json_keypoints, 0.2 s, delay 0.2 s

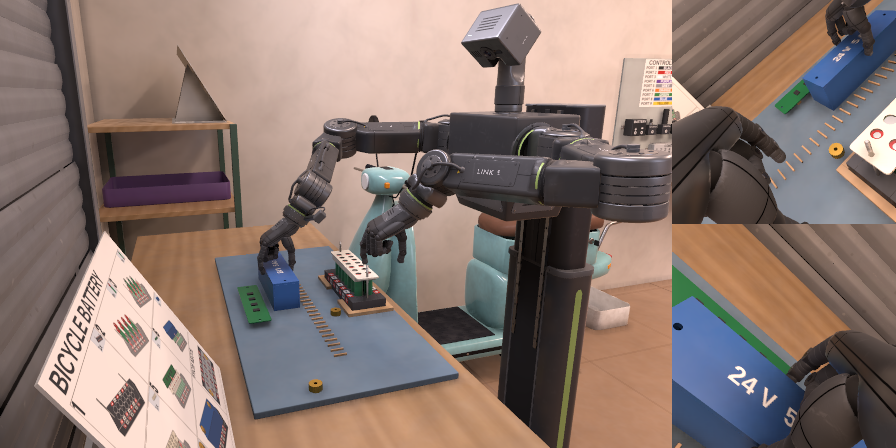R 602 -65 70, 0 2 -100, 100 1 0, 34, tips 13 7 105, 13 71 105, 5 37 57, -8 34 51, -18 33 46. L 436 168 152, -6 -18 -98, -97 24 1, 38, tips 12 -5 105, 12 -74 105, 5 -36 62, -8 -34 55, -18 -33 50. Base. Camera 791 997 461, -29 -92 -26, -95 30 -1
{"right": {"points": [602.3, -67.5, 189.6, 574.8, -65.3, 69.6, 629.3, -65.0, 69.5], "thumb": [12.5, 6.6, 104.6], "index": [12.7, 70.5, 105.1], "middle": [5.4, 36.9, 57.1], "ring": [-8.3, 33.8, 51.1], "little": [-17.9, 33.1, 46.3]}, "left": {"points": [442.4, 189.5, 269.9, 407.6, 174.6, 152.4, 463.8, 160.7, 151.8], "thumb": [12.4, -4.6, 104.8], "index": [12.2, -73.8, 105.4], "middle": [5.1, -36.4, 62.2], "ring": [-8.4, -33.9, 55.3], "little": [-18.3, -32.9, 49.9]}, "base": [0.0, 0.0, 0.000]}

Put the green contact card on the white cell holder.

{"right": {"points": [601.1, -75.2, 210.2, 580.8, -75.8, 90.2, 620.8, -75.6, 90.2], "thumb": [13.4, 25.4, 102.6], "index": [14.3, 51.3, 102.6], "middle": [5.4, 37.0, 53.7], "ring": [-8.3, 33.8, 49.5], "little": [-17.2, 33.6, 44.7]}, "left": {"points": [493.3, 159.2, 261.4, 459.8, 135.7, 145.2, 514.8, 125.5, 144.9], "thumb": [12.6, -5.3, 104.8], "index": [12.8, -71.9, 105.4], "middle": [5.1, -36.4, 63.1], "ring": [-8.4, -33.9, 56.2], "little": [-18.2, -32.9, 49.9]}, "base": [0.0, 0.1, 0.000]}
